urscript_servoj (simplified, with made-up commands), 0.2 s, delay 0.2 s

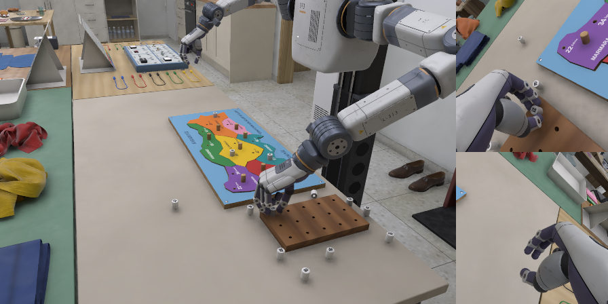R joints 69 108 -84 122 -106 40 -157, 399 -479 169, 0 0 -100, 100 0 0, 23, tips 15 28 124, 24 66 125, 6 66 125, -10 40 66, -21 40 59. L joints 82 86 -115 100 95 -21 -17, 464 449 35, 0 0 -100, -92 40 0, 13, tips 15 -32 124, 24 -60 126, 6 -60 126, -10 -41 66, -22 -39 60. Torso joints 700. Base. Camera 823 1079 549, -32 -83 -46, -94 35 1
right: servoj([1.1983, 1.8804, -1.4605, 2.1318, -1.8550, 0.6914, -2.7400])
right: rq_move(195)
right: set_thumb([0.015, 0.028, 0.124])
right: set_index([0.024, 0.066, 0.125])
right: set_middle([0.006, 0.066, 0.125])
right: set_ring([-0.010, 0.040, 0.066])
right: set_little([-0.021, 0.040, 0.059])
left: servoj([1.4306, 1.5004, -2.0046, 1.7514, 1.6536, -0.3745, -0.2934])
left: rq_move(221)
left: set_thumb([0.015, -0.032, 0.124])
left: set_index([0.024, -0.060, 0.126])
left: set_middle([0.006, -0.060, 0.126])
left: set_ring([-0.010, -0.041, 0.066])
left: set_little([-0.022, -0.039, 0.060])
set_torso([0.700])
set_base([0.000, 0.000, 0.0000])

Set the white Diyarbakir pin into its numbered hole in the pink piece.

right: rq_move(194)
left: servoj([1.4241, 1.4949, -2.0073, 1.7453, 1.6551, -0.3639, -0.2955])
left: rq_move(255)
left: set_thumb([0.016, -0.040, 0.122])
left: set_index([0.023, -0.054, 0.124])
left: set_middle([0.006, -0.055, 0.123])
left: set_ring([-0.010, -0.041, 0.064])
left: set_little([-0.021, -0.039, 0.058])
